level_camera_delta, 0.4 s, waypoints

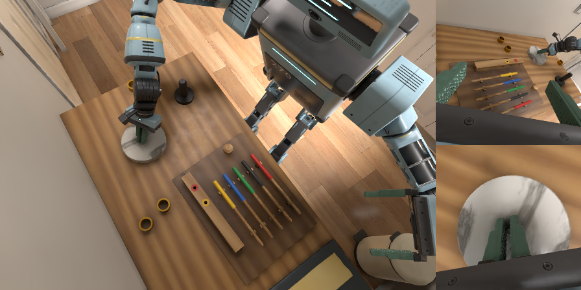R -226 880 364, -20 87 -45, -91 0 41, 7. L 365 565 52, -90 42 6, -6 -26 96, 110. Base. Camera 925, 5 93 37, 100 -5 0

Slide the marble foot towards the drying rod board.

R562499473499499498493 L501500499500500500500 B500500500
